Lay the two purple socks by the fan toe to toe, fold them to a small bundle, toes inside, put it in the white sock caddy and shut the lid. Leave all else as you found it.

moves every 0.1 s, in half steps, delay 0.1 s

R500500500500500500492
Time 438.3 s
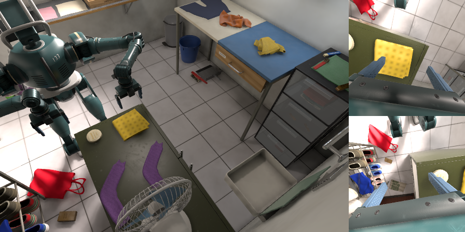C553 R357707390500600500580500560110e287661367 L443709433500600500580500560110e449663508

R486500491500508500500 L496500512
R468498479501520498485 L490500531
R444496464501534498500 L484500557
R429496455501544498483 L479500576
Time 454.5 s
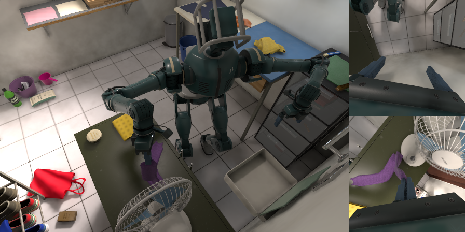C553 R478675331503593462492463407003e435664401 L642709397500600500598501518110e685668457

R494562583521498496500
R495564581520498498500
R498570581520500498500
R499570577518500497500
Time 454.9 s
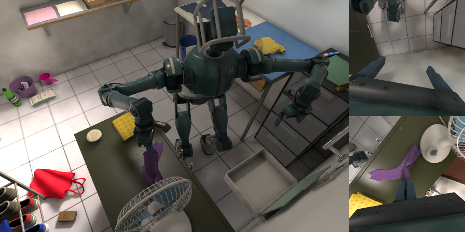C553 R477688349506597476493476403002e428669411 L642709397499600500598501518110e685668457

R500570575518498497500
R503568569518498497500
R505570566518500497500
R508570563517500498500
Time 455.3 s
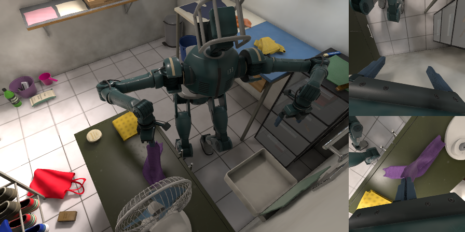C553 R477703365508599488493488401002e423672422 L642709397500600500598500518110e685668457

R509570559514500499500
R509564549513500497500
R507556539510500498500
R506550531508498499500
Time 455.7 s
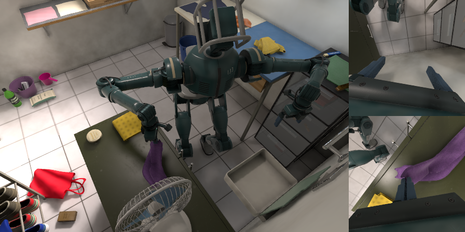C553 R479717377509600498493499400002e420674429 L642709397500600500598500518110e685668457

R507548526507498498500
R505548522506500499500
R503542518506500499522
R503524513
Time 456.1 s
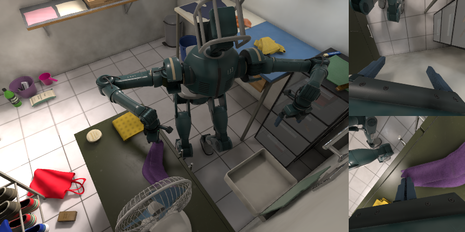C553 R480729384510599504493504400002e419675432 L642709397500600500598500518110e685668457

hold
R500498500
R498494499
R500476500
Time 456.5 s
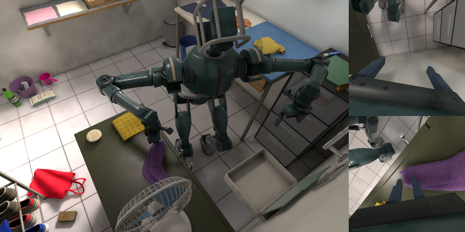C553 R480731385510599505494506400024e419675433 L642709397500600500598500518110e685668457

R500456500499500502509
R500446497497504503500
R498450493496506505518
R498470490495508506500
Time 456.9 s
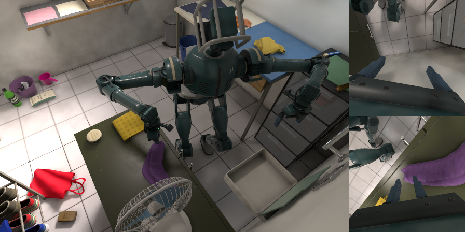C553 R480723384509600504493504400033e419674432 L642709397500600500598500518110e685668457

R498494490495508506500
R498502493496506505500
hold
hold
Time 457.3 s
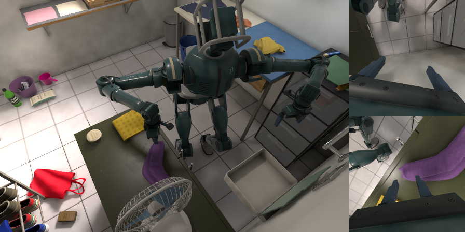C553 R480719382505600500487501401045e420674431 L642709397500600500598500518110e685668457

R500504500
R501520498
R503538500499498502500
R503550500500498503500
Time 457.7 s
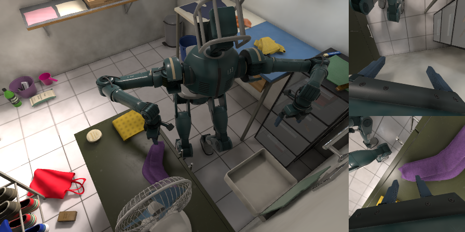C553 R480722382505600500487500401045e420674431 L642709397500600500598500518110e685668457

R504550498500498503500
R503550497
R504544498499500502500
R503528500499500502500
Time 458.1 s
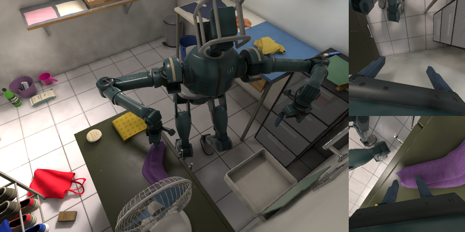C553 R480733382503600500488500401045e420675429 L642709397500600500598500518110e685668457

R500512500499500502460
R500508500500500500490
R499508502503500500490
R500506503503500500490
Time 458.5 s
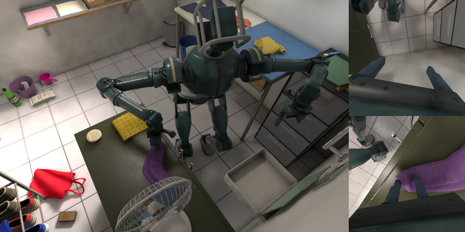C553 R481735382502600498489499401034e420676429 L642709397500600500598500518110e685668457

R500506503503500500490
R500504503503500500490
R499504504503500500490
R500506503501500498492
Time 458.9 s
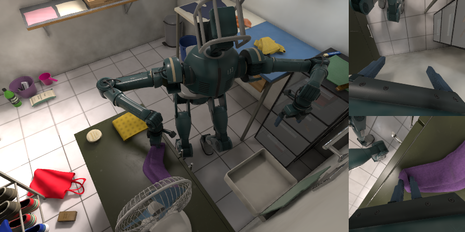C553 R481734382502600499489499401012e420676429 L642709397500600500598500518110e685668457

R499506502501500498494
hold
hold
R498486496502496501500
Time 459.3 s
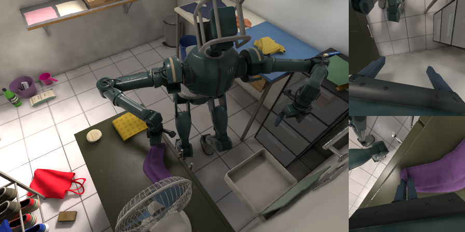C553 R481735382503600499489499401006e420676429 L642709397500600500598501518110e685668457

R496464489502492501500
R493444477500488500490
R491436467497484500500
R489444450496474502500
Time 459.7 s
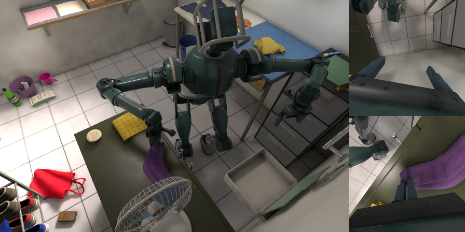C553 R480728379502600499494499400005e421675428 L642709397500600500598500518110e685668457

R486464435495466503500
R484488428493462502500
R485508430493464502500
R487526443493470502500
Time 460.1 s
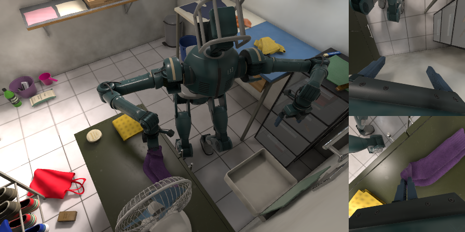C553 R477720367502600496515496401005e423676421 L642709397500600500598500518110e685668457

R491538454493476502500
R494542467495482503500
R495538475496488502520
R496522486497494500500
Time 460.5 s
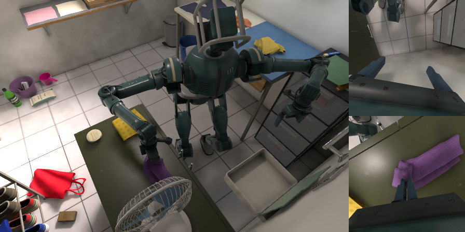C553 R475728356501600493534493406008e425678416 L642709397500600500598500518110e685668457

R498506496
R500498500
R500494500
R500480500
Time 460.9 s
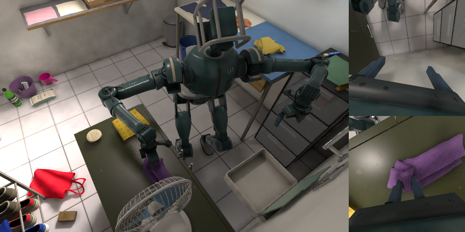C553 R475730355501600492536492407025e425678416 L642709397500600500598500518110e685668457

R503462497499498502503
R512452479495488506500
R524454455493474512507
R538472428488460521500e542496426
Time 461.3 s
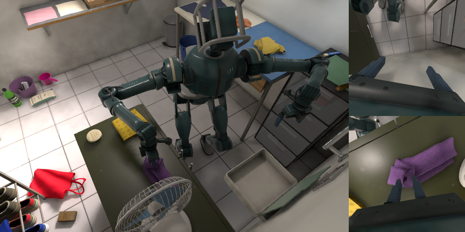C553 R476723353500600490539491408028e426677414 L642709397500600500598500518110e685668457

R549488408483452527507e557496415
R551498402483448530500e561496419
R548502407486450530503
R539502424488460527500
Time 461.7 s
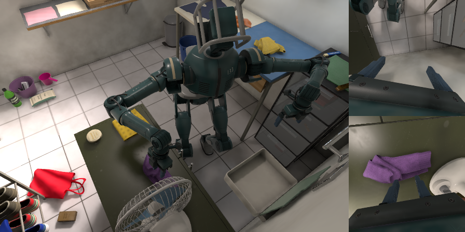C553 R485719336488597479567493426042e437677398 L642709397500600500598500518110e685668457

R531502443492472522500
R515500469496484512500
hold
hold
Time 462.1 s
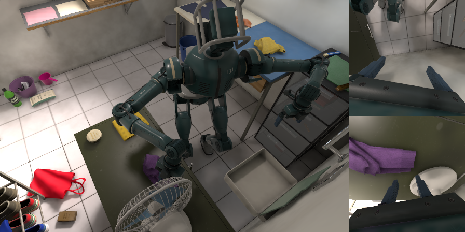C553 R491719324478593470583501444045e446676388 L642709397500600500598500518110e685668457

hold
hold
hold
R503512503504506495500
R508530506509516489500
